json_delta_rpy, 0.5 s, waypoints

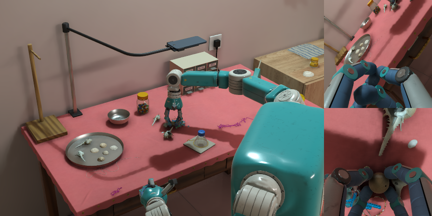R 573 -402 19, -6 18 -98, 93 -34 -12, 26, tips 0 -18 123, 20 0 123, 0 21 123, -20 0 124. L 417 148 119, 54 -81 -24, -83 -56 1, 0, tips 0 6 123, 12 0 124, 0 -6 122, 17 0 79. Camera -106 1186 1106, 36 -78 -50, -91 -42 0

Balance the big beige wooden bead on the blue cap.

{"right": {"position": {"x": 0.0, "y": 0.1, "z": 0.0}, "rotation": {"roll": 0.0, "pitch": -0.1, "yaw": -0.1}, "grip": 0.05, "thumb": {"thumb_x": 0.0, "thumb_y": 14.2, "thumb_z": -6.5}, "index": {"index_x": -20.4, "index_y": 0.0, "index_z": -9.3}, "middle": {"middle_x": 0.0, "middle_y": -20.5, "middle_z": -10.2}, "ring": {"ring_x": 20.7, "ring_y": 0.0, "ring_z": -10.4}}, "left": {"position": {"x": -0.2, "y": 0.0, "z": 0.1}, "thumb": {"thumb_x": 0.0, "thumb_y": 0.3, "thumb_z": -0.1}, "index": {"index_x": 0.1, "index_y": 0.0, "index_z": -0.4}, "middle": {"middle_x": 0.0, "middle_y": 0.5, "middle_z": -0.5}, "ring": {"ring_x": 0.0, "ring_y": 0.0, "ring_z": 0.7}}}
